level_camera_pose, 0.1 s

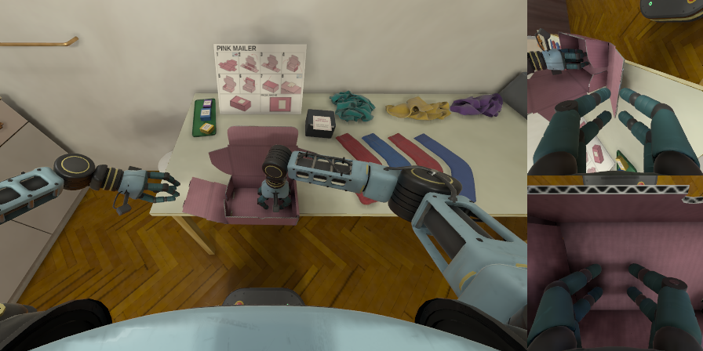R 36 593 309, 0 100 0, -100 0 1, 35, tips 18 -26 131, 19 25 130, -19 25 130, -19 -26 131. L -277 496 297, 73 67 17, -66 74 -8, 11, tips 19 13 131, 19 -14 131, -19 -13 131, -19 13 131. Base. Head 0 54. Camera 1390, 0 81 58, 100 0 0
R509648327500600500400500501035t500500500i500500500m500500500r500500500 L431624324573567517434574492011t500500500i500500500m500500500r500500500 B500500500 E500500

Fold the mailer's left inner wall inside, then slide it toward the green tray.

R509650327500600500400500501036t500501500m500501500 L428634324579555526447583484011t500501500
